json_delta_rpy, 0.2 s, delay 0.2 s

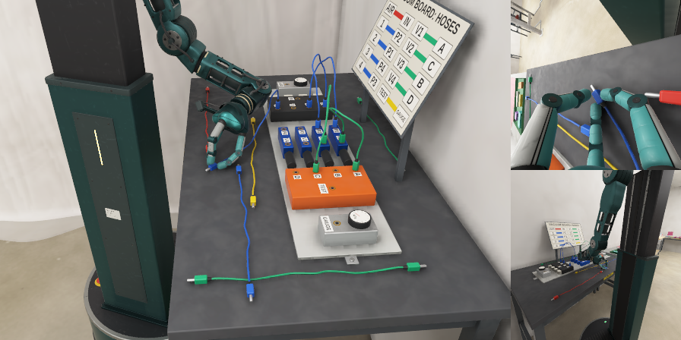R -77 -274 20, -71 15 -69, 68 -14 -72, 18, tips 0 -17 152, 15 9 152, -14 8 153. Base. Camera -1002 -705 647, 79 28 -54, 33 -95 0

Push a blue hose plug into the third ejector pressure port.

{"arm": {"position": {"x": 0.0, "y": -0.2, "z": -0.7}, "grip": 0.09, "thumb": {"thumb_x": 0.0, "thumb_y": 2.4, "thumb_z": 0.0}, "index": {"index_x": 1.8, "index_y": 0.6, "index_z": 0.1}, "middle": {"middle_x": -2.3, "middle_y": 2.0, "middle_z": 0.1}}}
